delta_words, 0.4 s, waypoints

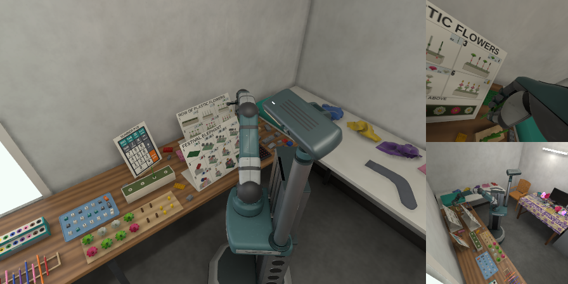R 138 988 1399, 0 100 1, 3 -1 100, 4, tips 15 35 124, 24 55 126, 6 52 125. Base. Camera 1192, -2 66 75, 100 3 0

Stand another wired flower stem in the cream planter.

R left 88 up 8 near 54 ccw 7 close 4t500507499i499496498m501498499 B500500500
